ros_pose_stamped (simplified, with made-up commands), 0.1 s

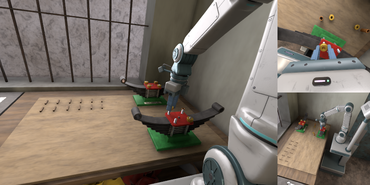R 399 -36 171, 1 0 -100, 55 -84 0, 25. Base. Camera -32 256 462, 86 -27 -44, -25 -96 11
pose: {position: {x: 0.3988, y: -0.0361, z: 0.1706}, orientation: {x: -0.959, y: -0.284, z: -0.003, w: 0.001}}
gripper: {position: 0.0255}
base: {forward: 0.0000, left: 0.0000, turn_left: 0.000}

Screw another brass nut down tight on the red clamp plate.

pose: {position: {x: 0.3987, y: -0.0370, z: 0.1676}, orientation: {x: -0.959, y: -0.284, z: -0.003, w: 0.001}}
gripper: {position: 0.0185}
